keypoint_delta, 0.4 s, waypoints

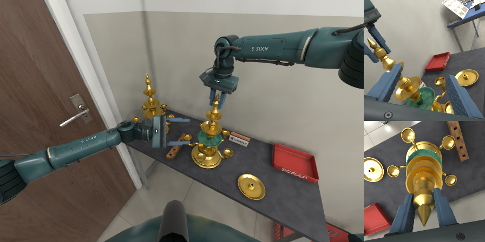R 140 311 468, 0 100 1, -76 0 65, 29. L 16 357 356, 99 8 8, 1 68 -73, 70. Base. Camera 663, 0 65 76, 100 0 0

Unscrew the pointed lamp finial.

R500498500484501534518501463 L526538491513466542469492556 B500500500
